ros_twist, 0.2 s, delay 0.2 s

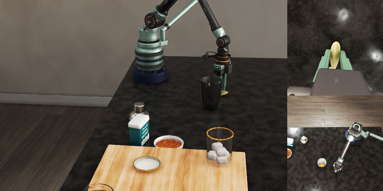R 384 109 14, -1 0 -100, 25 -97 0, 22. Camera 1680 -1213 781, -76 53 -39, 58 81 -3

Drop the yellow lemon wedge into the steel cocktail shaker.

twist: {linear: {x: 0.027, y: -0.044, z: 0.196}, angular: {x: 0.00, y: 0.00, z: 0.00}}
gripper: {position: 0.021}
